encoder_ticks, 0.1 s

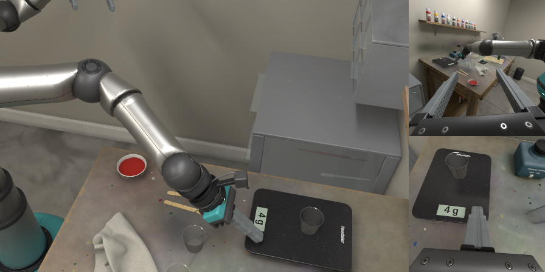R joints 84 8 103 74 -52 -47 122, 472 -610 40, 48 -47 -74, -68 -73 2, 0. L joints 48 28 -19 83 -55 89 -44, 420 40 267, -21 -97 -7, -95 19 24, 80. Torso joints 269. Camera 132 -962 840, 36 59 -72, 85 -53 -1
2999,2139,3221,2888,1455,1513,3441,0,2600,2371,1832,2994,1418,3065,1552,80,269

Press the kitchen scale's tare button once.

3043,2096,3198,2984,1442,1469,3417,34,2600,2371,1832,2994,1419,3065,1552,80,269
